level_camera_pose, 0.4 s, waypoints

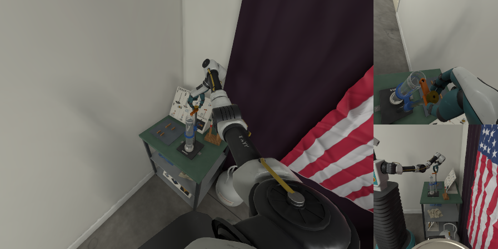R 58 432 641, 0 100 0, -100 0 -8, 24, tips 15 27 124, 24 66 125, 7 66 125, -10 40 66, -22 39 59. Base. Head -33 42. Camera 799, 0 67 74, 100 0 0
R515608410500600500400500492024t500500500i500500500m500500500r500500500l500500500 B500500500 E500500

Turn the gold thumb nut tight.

R515608410500600500403500526005t503530489i498485495m499487494r500500497l501500498
